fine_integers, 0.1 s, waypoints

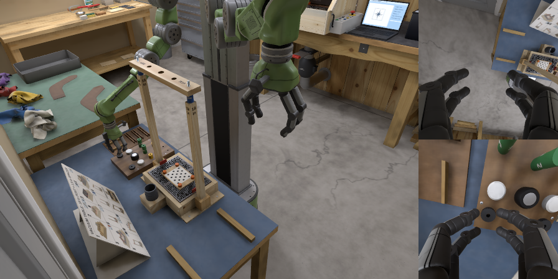R 485 -202 739, 0 0 -100, -25 97 0, 27, tips 19 -22 147, 18 22 146, -18 22 146, -18 -22 146. L 406 709 1294, 0 0 -100, 18 -98 0, 65, tips 18 41 146, 18 -41 146, -18 -41 146, -18 41 146. Base. Camera 857 1051 1663, -50 -63 -60, -76 65 -6
48465,-20179,73921,3913,-31136,-48,2734,1854,-2172,14677,1842,2162,14627,-1842,2154,14649,-1842,-2176,14632,40591,70906,129361,31259,2871,-35,6539,1778,4058,14594,1842,-4080,14607,-1842,-4117,14649,-1842,4105,14624,0,0,0

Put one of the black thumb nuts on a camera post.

48411,-20121,70582,4062,-31251,18,2771,1854,-2206,14601,1842,2192,14636,-1842,2183,14657,-1842,-2205,14640,40510,70933,129371,31279,2703,86,6588,1780,4039,14594,1842,-4076,14608,-1842,-4134,14646,-1842,4123,14622,4,-24,-2
